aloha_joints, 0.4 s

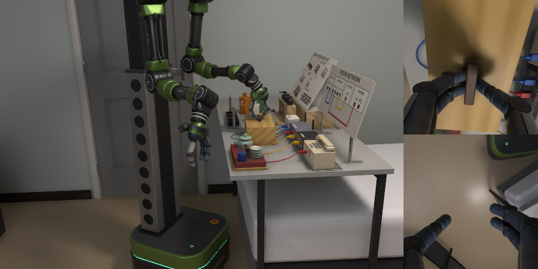R joints 26 -4 97 -37 -77 -111, 395 -448 111, 0 0 -100, 4 100 0, 59, tips 0 -39 145, 12 37 146, -12 37 147. L joints -13 -18 110 -26 -61 -136, 400 193 113, 0 0 -100, 91 41 0, 10, tips 0 14 144, 12 -13 146, -12 -13 146. Torso joints 771. Base. Camera 1064 -1633 654, -46 83 -31, 88 47 -4
[-0.222, -0.321, 1.920, -0.462, -1.059, -2.376, 0.08, 0.000, 0.014, 0.144, 0.012, -0.013, 0.146, -0.012, -0.013, 0.146, 0.460, -0.075, 1.694, -0.642, -1.342, -1.934, 0.47, 0.000, -0.039, 0.145, 0.012, 0.037, 0.146, -0.012, 0.037, 0.147, 0.771, 0.000, 0.000, 0.000]

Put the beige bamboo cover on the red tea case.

[-0.272, -0.302, 2.102, -0.452, -1.263, -2.420, 0.00, 0.000, -0.014, 0.128, 0.012, 0.008, 0.136, -0.012, 0.010, 0.135, 0.461, -0.076, 1.694, -0.642, -1.341, -1.934, 0.47, 0.000, -0.038, 0.145, 0.012, 0.037, 0.146, -0.012, 0.038, 0.147, 0.771, 0.000, 0.000, 0.000]
